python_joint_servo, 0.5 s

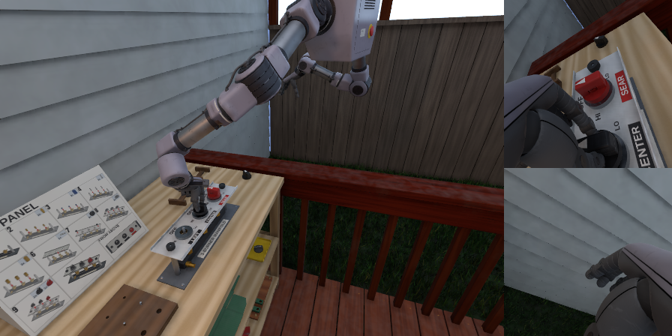R joints -13 21 129 14 -78 13, 399 -330 285, 0 0 -100, 100 0 0, 96, tips 15 -12 123, 26 105 124, 5 106 125, -16 106 122, -40 102 103. L joints -25 66 60 124 -64 -112, 203 630 148, 0 0 -100, -54 84 0, 4, tips 15 -32 124, 21 -59 126, 5 -45 63, -12 -43 56, -28 -40 51. Torso joints 692. Base. Camera -384 1082 686, 53 -69 -49, -80 -59 -4
right.servo_j([-0.231, 0.365, 2.256, 0.240, -1.357, 0.231])
right.gripper.move(0.096)
right.move_thumb(0.015, -0.012, 0.123)
right.move_index(0.026, 0.105, 0.124)
right.move_middle(0.005, 0.106, 0.125)
right.move_ring(-0.016, 0.106, 0.122)
right.move_little(-0.040, 0.102, 0.103)
left.servo_j([-0.443, 1.147, 1.053, 2.172, -1.111, -1.954])
left.gripper.move(0.004)
left.move_thumb(0.015, -0.032, 0.124)
left.move_index(0.021, -0.059, 0.126)
left.move_middle(0.005, -0.045, 0.063)
left.move_ring(-0.012, -0.043, 0.056)
left.move_little(-0.028, -0.040, 0.051)
torso.move(0.692)
base.move(0.000, 0.000, 0.000)

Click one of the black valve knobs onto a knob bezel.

right.servo_j([-0.232, 0.372, 2.257, 0.243, -1.355, 0.236])
left.servo_j([-0.403, 1.113, 1.024, 2.126, -1.130, -1.957])
left.gripper.move(0.000)
left.move_thumb(0.020, -0.055, 0.116)
left.move_index(0.019, -0.037, 0.116)
left.move_middle(0.005, -0.045, 0.062)
left.move_little(-0.027, -0.040, 0.051)
